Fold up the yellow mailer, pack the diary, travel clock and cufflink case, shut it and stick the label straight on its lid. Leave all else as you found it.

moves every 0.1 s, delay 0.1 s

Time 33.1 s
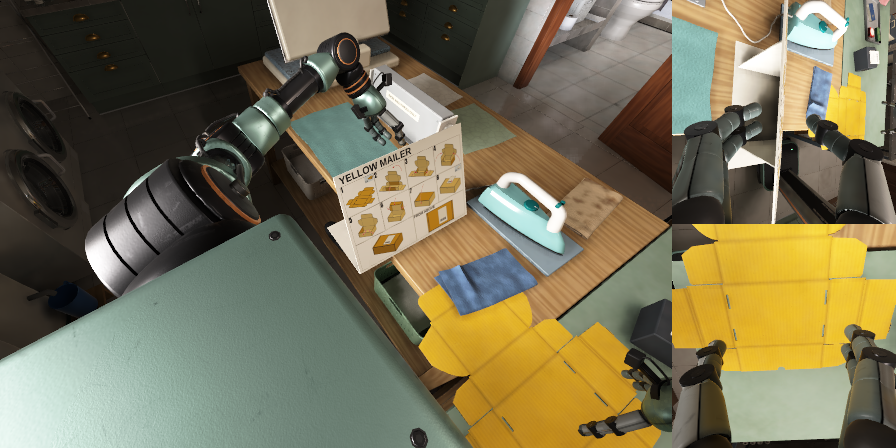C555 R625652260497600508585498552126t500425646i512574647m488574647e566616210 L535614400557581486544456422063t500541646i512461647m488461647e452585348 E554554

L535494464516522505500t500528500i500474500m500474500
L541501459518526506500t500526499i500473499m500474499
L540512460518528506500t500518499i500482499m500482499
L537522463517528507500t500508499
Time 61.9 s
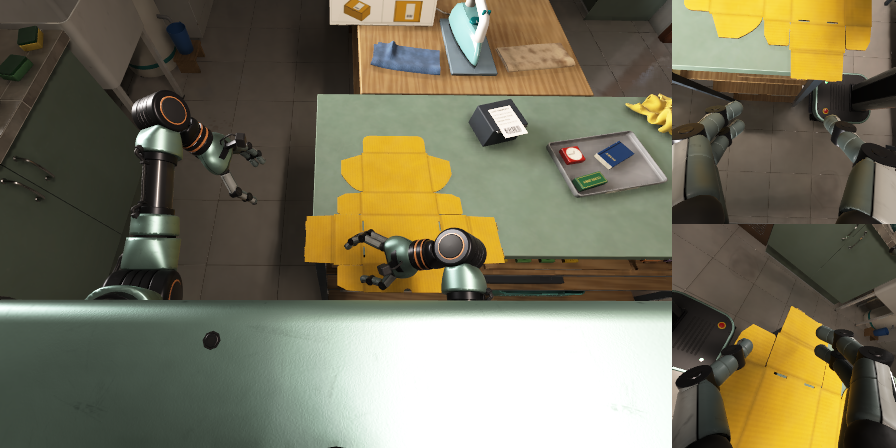C566 R515661300431571513466452581070t500456646i512543647m488543647e555618213 L452647346548588500500500400090t500554645i512447647m488447647e427615270 E500566

B510443500
B510440500
B509444500
B508451500
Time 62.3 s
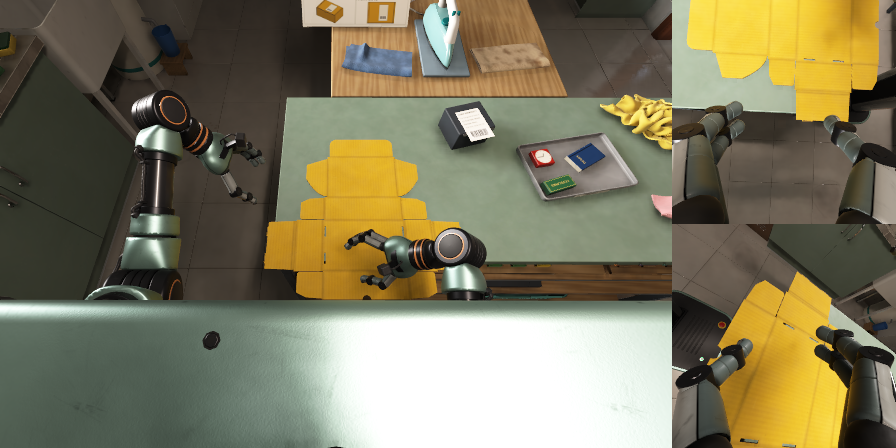C566 R513661299430570513466452581070t500456646i512543647m488543647e550618212 L450646346547588500500500400090t500554645i512447647m488447647e423615269 E500566

B507460500
B505472500
B503485500
hold
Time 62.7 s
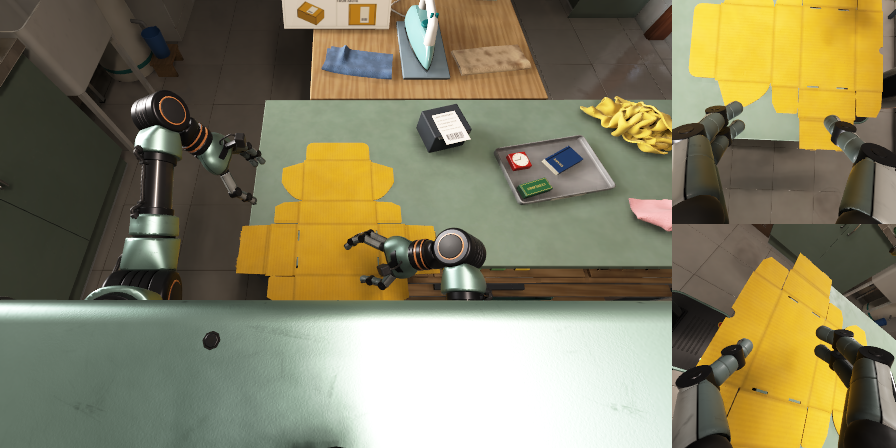C566 R512661299430570513466452581070t500456646i512543647m488543647e548617212 L450646346547588500500500400090t500554645i512447647m488447647e421615268 E500566

hold
hold
hold
hold
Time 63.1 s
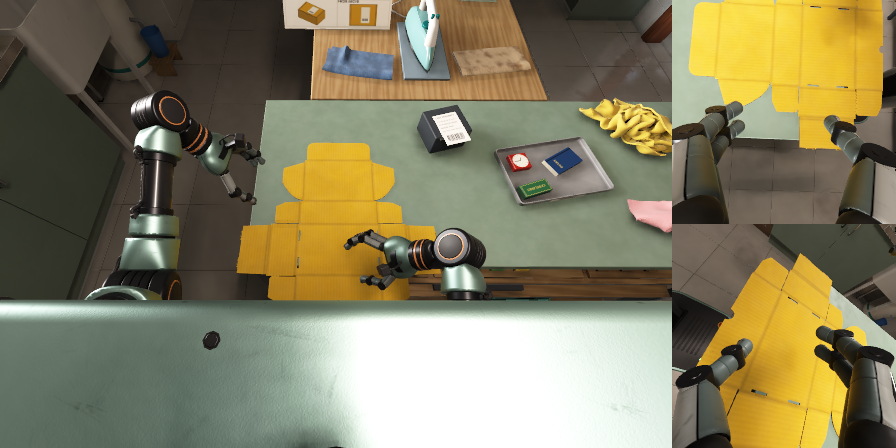C566 R514661299430571513466452581070t500456646i512543647m488543647e552618212 L451646346547588500500500400090t500554645i512447647m488447647e425615269 E500566

hold
hold
hold
hold
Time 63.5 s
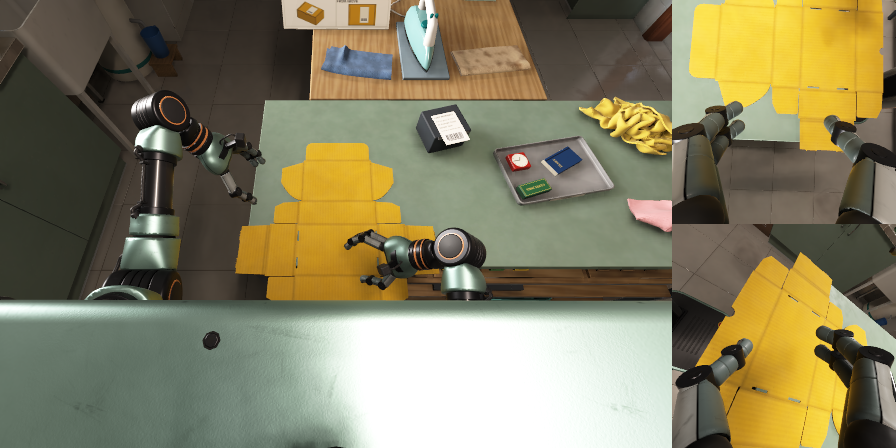C566 R513661299430570513466452581070t500456646i512543647m488543647e551618212 L451646346547588500500500400090t500554645i512447647m488447647e424615269 E500566

R500501499 L500500499500499499500
R501510499 L501505502500496496500
R501519500 L502512505499491492500
R500527501 L503519508499487488500
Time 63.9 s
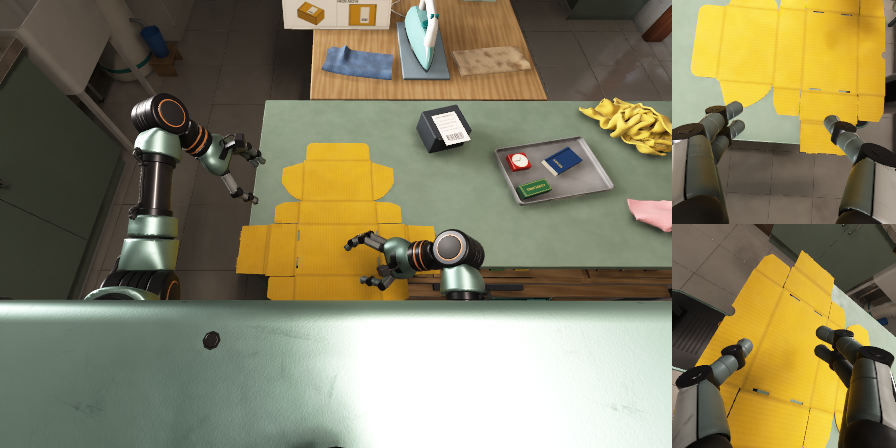C566 R513665299430570513466452581070t500456646i512543647m488543647e552618213 L451649347552585502506499400090t500554645i512447647m488447647e422615268 E500566

R500530500500500500500 L502524510498484485500
R500526500 L502527511497483482500
R501520500 L503529512496482479500
R501511499500500500500 L504530512495482479500
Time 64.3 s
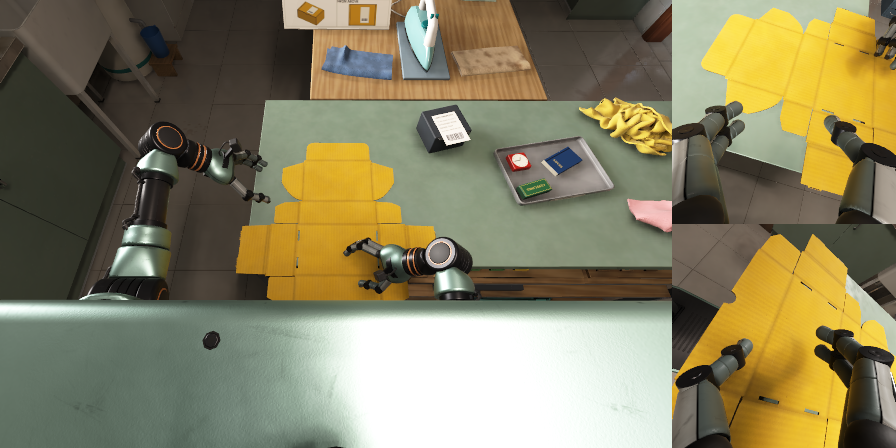C566 R513677300430570512466452581070t500456646i512543647m488543647e553619215 L453661353571569514529488405090t500554645i512447647m488447647e419615266 E500566

L504530512495484479500
L504526511495486481500
R500500499 L503522510495488483500
R500506499 L502516507496492487500
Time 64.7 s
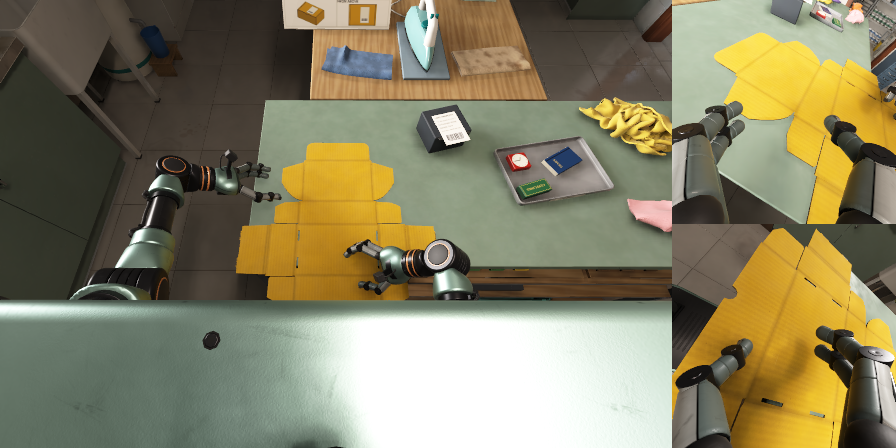C566 R513678300430570512466452581070t500456646i512543647m488543647e553619215 L455672358584547525543470415090t500554645i512447647m488447647e420612272 E500566

R501512499 L502513505497495491500
R501514500 L502507502498497495500
R501513500
R501508499
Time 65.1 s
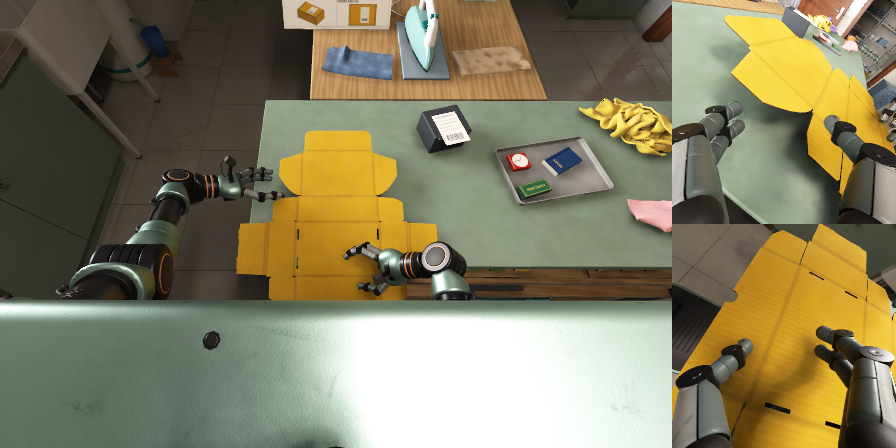C566 R513683300430570512466452581069t500457646i512543647m488543647e554619216 L455676360587540528544463418090t500554645i512447647m488447647e421609278 E500566

hold
hold
hold
hold
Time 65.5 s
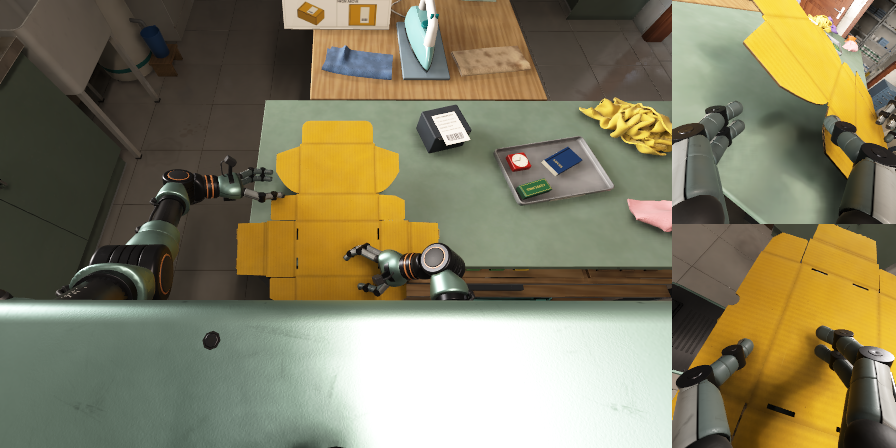C566 R514684300430570512466452581069t500457646i512543647m488543647e554619217 L455676360587540528544463418090t500554645i512447647m488447647e421609278 E500566

Rt500498500
L500498499
hold
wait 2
Rt500498500 L515498498501500500500
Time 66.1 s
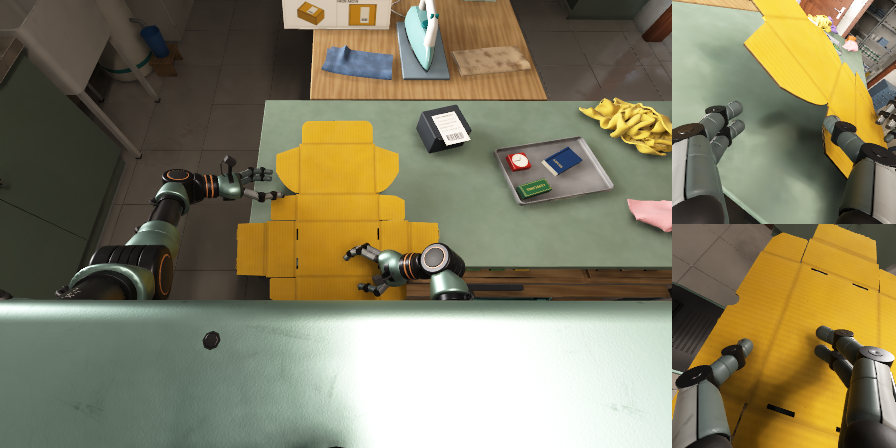C566 R514684300430570512466452581069t500456645i512543647m488543647e554619217 L455675360587540528544463418090t500554645i512447647m488447647e421609278 E500566

L529498497502500500500
L535497496503499500500
R500498499t500497500i500502500m500502500 L533497497
R500491502497503500500 L521498498
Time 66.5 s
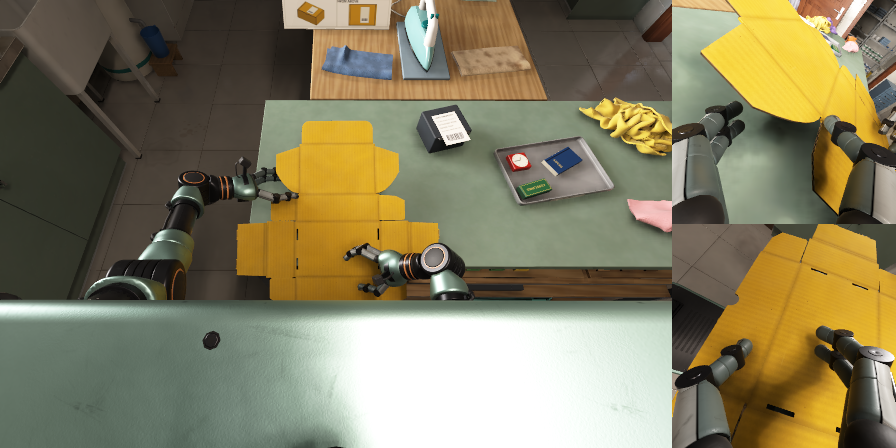C566 R513684300430570512466452581070t500455645i512543647m488543647e554619217 L468675359587540530544466417090t500554645i512447647m488447647e427614272 E500566

R501483507493507500500t500497500 L507498499501500500500
R504478515490510501500
R507476521487512501500t500501500
R512482528486513501500
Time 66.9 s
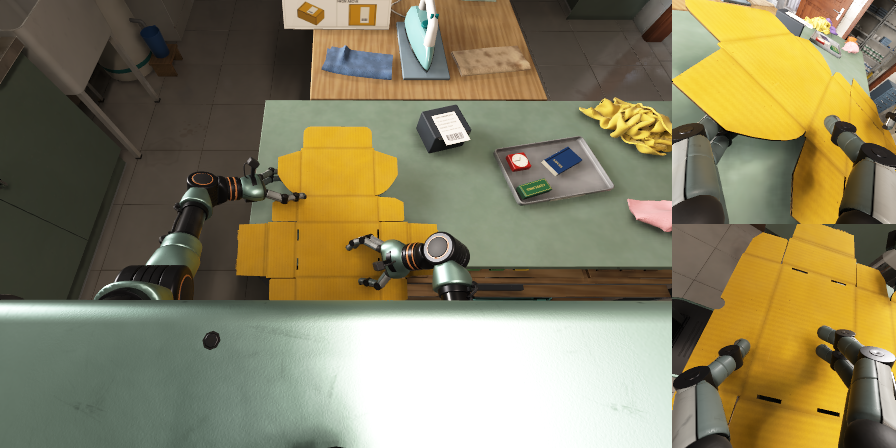C566 R515675306431572512479465591074t500453645i512544647m488544647e555620221 L470675359587539530544466417090t500554645i512447647m488447647e428615271 E500566

R516492533485514500500
R514506528486514500500
R509516519489512500500 Li500500499
R505519510491509500500
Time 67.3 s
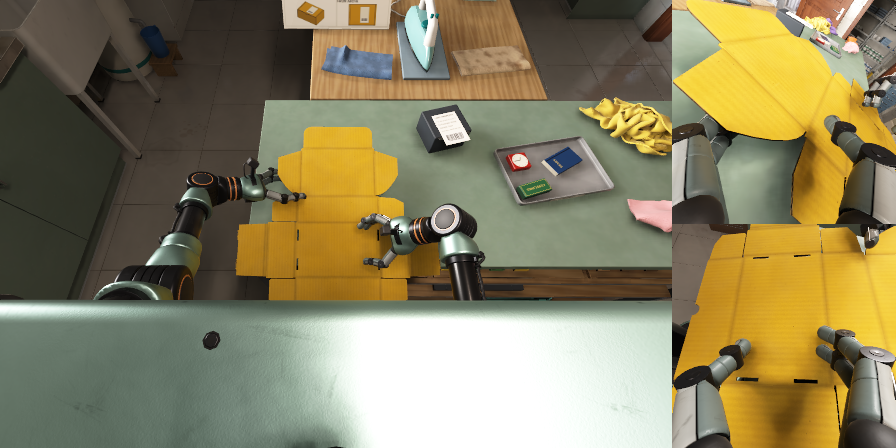C566 R520677318433574510498485599073t500454645i512544647m488544647e559622233 L470675359587539530544466417090t500554645i512447647m488447647e428615270 E500566

R502516502494507500500
R501513499497504500500
R500511499
R500511499 L500499500
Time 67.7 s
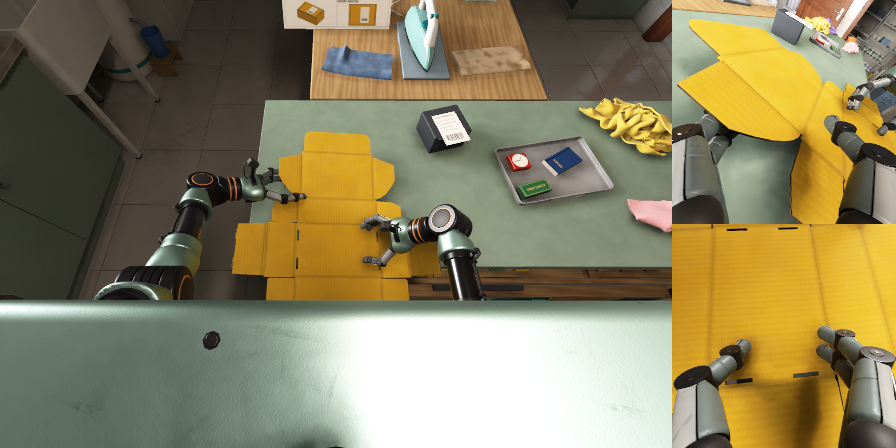C566 R521683319433574510504491599073t500454645i512544647m488545646e560622236 L470675359587539530544466417090t500554645i512447646m488447647e428615271 E500566

R501512498 L500496500498500500500t500502500i500498500m500498499
R501510498 L501483498487503500500i500498501
L502469494478506501500t500504500i500496501m500496500
L504467486488507502500t500504500i500496501m500496500
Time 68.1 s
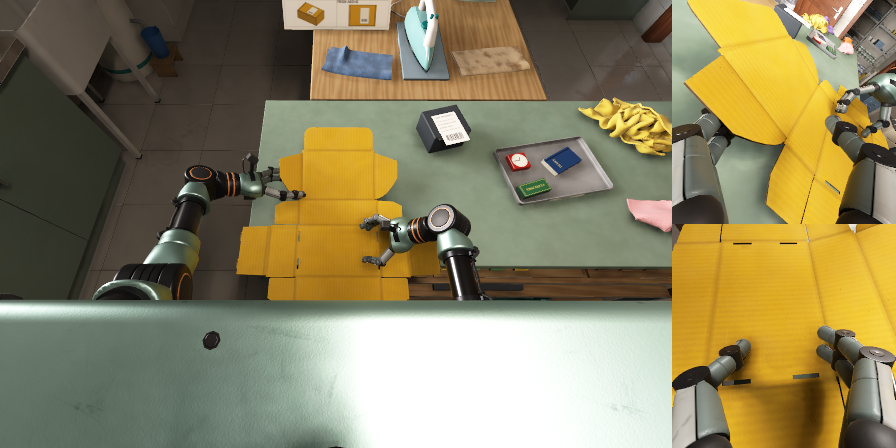C566 R521684320433573509505492600074t500454645i512544647m488545646e560622237 L470668358588544519541452423096t500556645i512442646m488445646e427614273 E500566

R501510497t500501501 L506473476505509502500
Rm500500501 L505482466514512503500t500506500i500496501m500494500
L503489462517515504500t500504500i500502501m500496500
Rt500502501 L503493461517516503500t500509500i500499502m500491500
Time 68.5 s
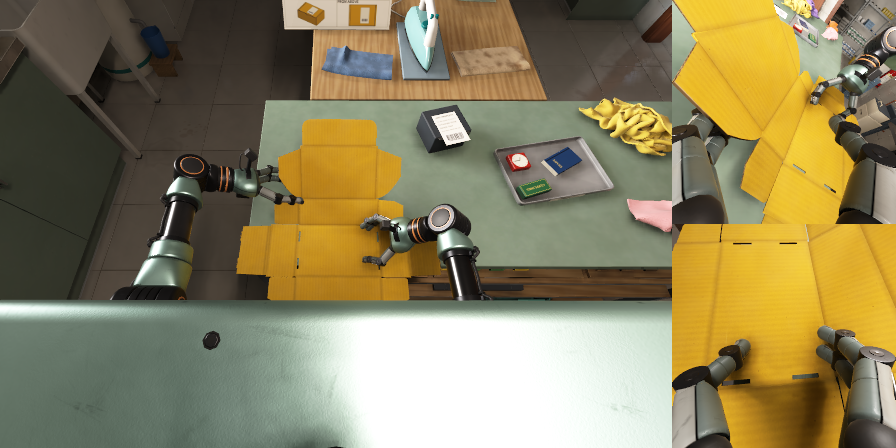C566 R521684320433573509505492600073t500454645i512544647m488545646e561622237 L471660345588547512530466411110t500562646i512430645m488439647e425618260 E500566

Rm500500501 L502496462516515503500t500504500i500505502m500496500
L502499460514514503500t500508500i500500503m500492500
L502501459512513502500t500503500i500506504m500497500
L503505459511512502500t500508500i500502504m500492500
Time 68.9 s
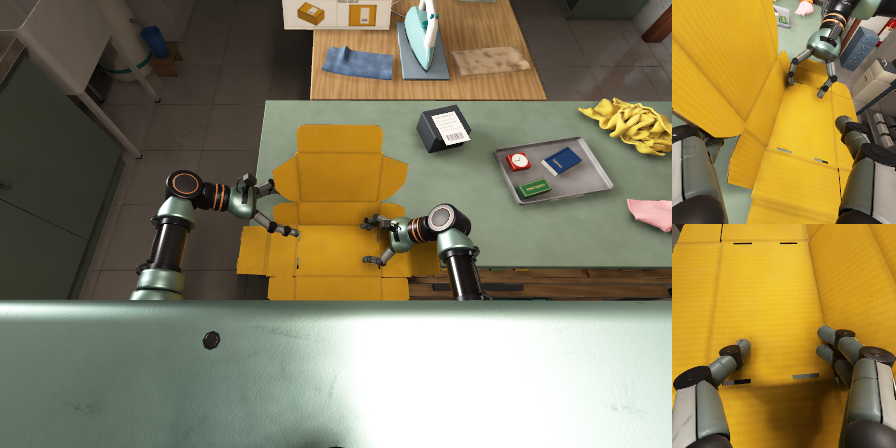C566 R521684320433573509505492600073t500454645i512544647m488545646e561622238 L471659328587549505513488402126t500570646i512423645m488430646e423620246 E500566

L503509460510511502500i500505504m500494500
Rm500499502 L503510465508509502500i500506504m500495500
Rt500501501 L502508477505506501500t500499500i500512505m500501501
Rm500500501 L502500507497500499500i500514505m500505502
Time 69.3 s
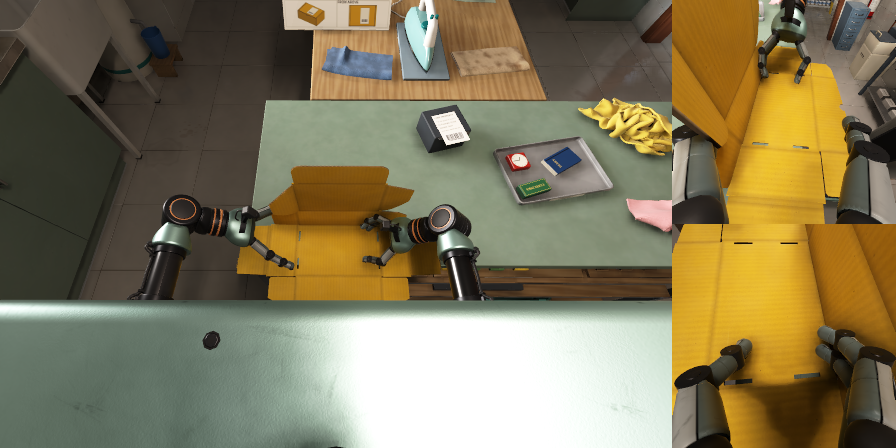C566 R521684320433573510505491599071t500456645i512544647m488544648e561622238 L471662315586551503502502400126t500575646i512416643m488420644e421620235 E500566

L503492539488493497500t500496500i500513505m500506502
Rm500500499 L503493558483488496500t500496500i500506502
Rt500499501 L501498562481485496500t500492500
Rt500499501 L500502562478481496500t500490500i500498499
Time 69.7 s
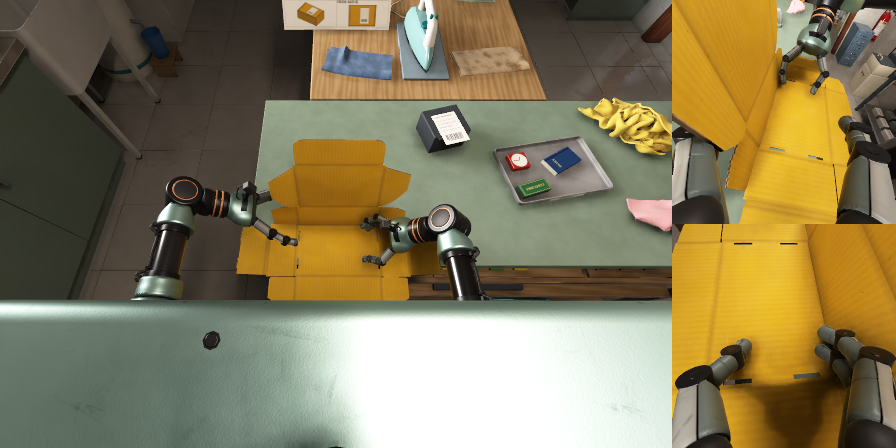C566 R521684320432573509504491600072t500455646i512544647m488543647e560622237 L471659334588547506518479404125t500569646i512427647m488426647e424620253 E500566

Rt500500501m500502500 L500505556476479495500t500491500
Rm500503500 L500504534484486497500t500500501i500503501m500504501
L500501513t500501502i500507502m500507502
L500500502500498501500
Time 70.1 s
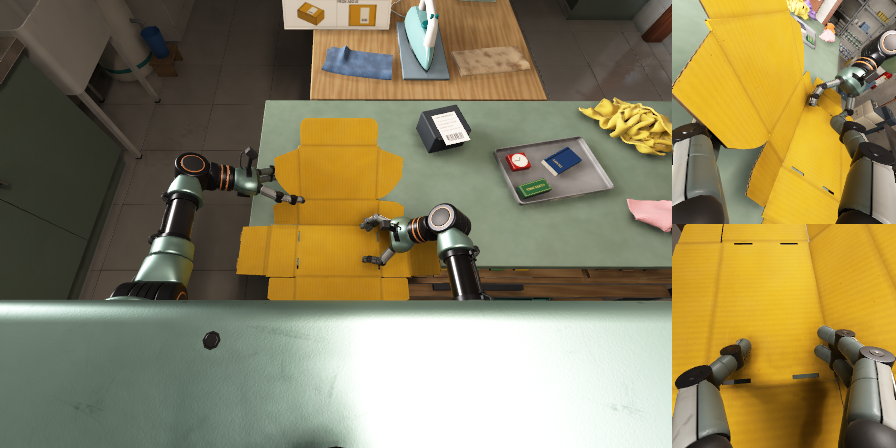C566 R521684320432573509504492600072t500454646i512544647m488542646e560622237 L471661350588545513534457416118t500564647i512429648m488429647e426617265 E500566

Rm500504501 Lt500498501i500505501m500505501
Lt500497501i500504501m500504501
Rm500504500 Lt500496501m500503501
Lt500495501i500504501m500504501
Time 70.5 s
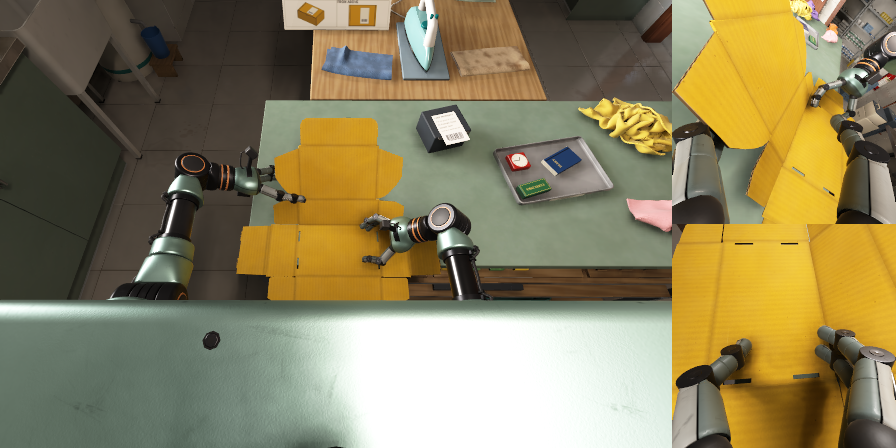C566 R521684320432573509504492600072t500455646i512544647m488543647e560622238 L471661350588545514535458417110t500561648i512434649m488435649e426617265 E500566

Rm500505500 Lt500495500i500504501m500504501
Rt500499500 L500501501t500495500i500505501m500504501
Rm500505501 Lt500495499i500505500m500505500
Lt500495500i500506500m500505500
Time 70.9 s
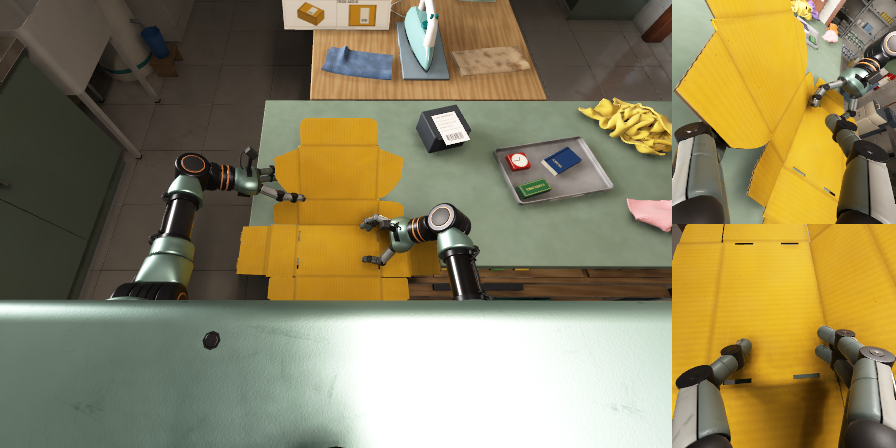C566 R521684320432573509504492600072t500455646i512544647m488543646e560622238 L471661350588545514535458417099t500555648i512439650m488439650e426617265 E500566

L501500501t500494500i500506500m500506500
Rt500499500m500506501 Lt500493500i500507500m500506500
Lt500492499i500507500m500507500
Lt500492498i500508499m500507499
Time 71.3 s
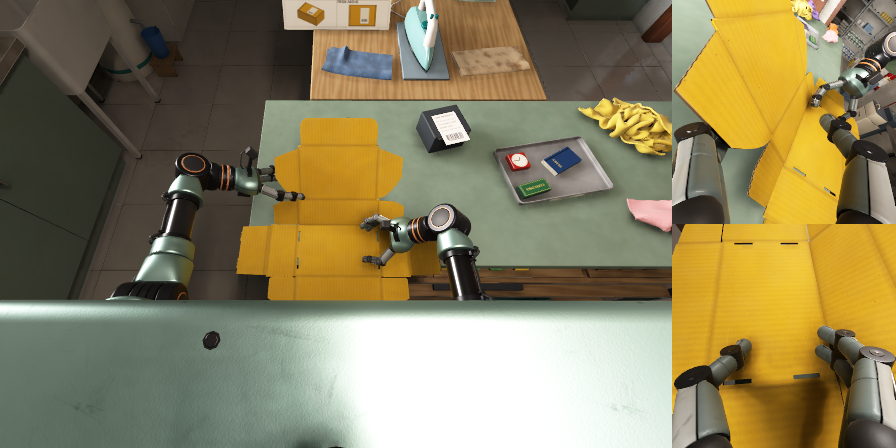C566 R521684320433573509504491600072t500455645i512544647m488543646e560622238 L471661350588545514535458417084t500547648i512446649m488447650e426617265 E500566

R501507498 Lt500491498i500508499m500508499
R501500498m500507501 Lt500515498i500492497m500492497
R507492499501500498500t500501501i500499500m500501501 Li500488497
R521483499500502495500t500505500i500496500m500494500
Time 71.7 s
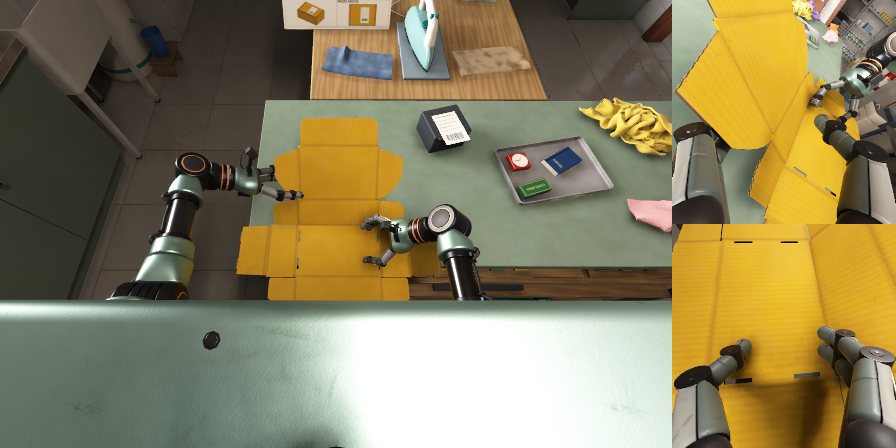C566 R522682319434574510504491600075t500455646i512544647m488548647e561622235 L472661350588545514535457417091t500553646i512445647m488446648e426617264 E500566

R537480497499503492500t500512499i500492500m500487499 Li500496499
R549487496499503491500t500500499i500499500m500500499
R552495497499504491500t500497500m500501500
R548501499499504491500 Li500501501
